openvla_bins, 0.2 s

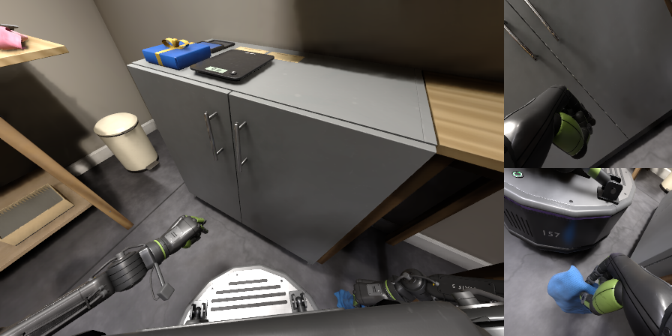R 390 497 591, 13 85 50, -94 -5 34, 0, tips 15 37 123, 16 56 124, 7 45 63, -10 43 56, -22 42 51. L -160 214 571, 32 29 91, -54 84 -8, 0, tips 21 -44 80, 18 -47 124, 6 -43 74, -10 -40 66, -22 -38 60. Base. Camera 975, 0 -67 -74

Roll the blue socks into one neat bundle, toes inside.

129 126 123 119 147 145 2 128 128 128 128 128 128 128 128 128 128 128 128 128 128 128 128 128 128 128 128 128 0 128 128 128 128 128 128 128 128 128 128 128 128 128 128 128 128 128 128
